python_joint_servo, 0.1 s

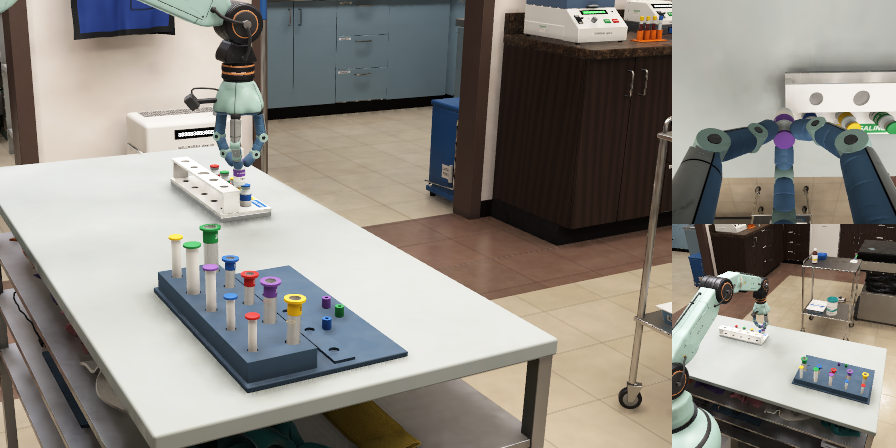R joints 1 52 56 0 66 -60, 653 -16 120, 0 0 -100, 52 86 0, 13, tips 0 -14 146, 13 7 146, -12 7 146. Torso joints 302. Base. Camera 0 -1566 540, 46 83 -31, 88 -48 2
arm.servo_j([0.024, 0.907, 0.976, 0.002, 1.153, -1.052])
arm.gripper.move(0.013)
arm.move_thumb(0.000, -0.014, 0.146)
arm.move_index(0.013, 0.007, 0.146)
arm.move_middle(-0.012, 0.007, 0.146)
torso.move(0.302)
base.move(0.000, 0.000, 0.000)

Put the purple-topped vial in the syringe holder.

arm.servo_j([-0.053, 0.941, 0.893, -0.001, 1.201, -0.989])
arm.gripper.move(0.001)
arm.move_thumb(0.000, -0.006, 0.142)
arm.move_index(0.003, 0.002, 0.141)
arm.move_middle(-0.002, 0.001, 0.140)
